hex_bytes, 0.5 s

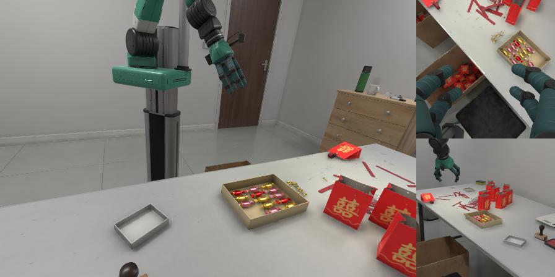R 105 90 689, 54 82 -17, -28 -1 -96, 79, tips 18 -52 146, 18 44 147, -18 44 147, -18 -44 147. Camera 393, 3 39 92, 100 -8 0

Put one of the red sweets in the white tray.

829A17B196647B09FAAFF8008E37FF8007198008007198008008E7800
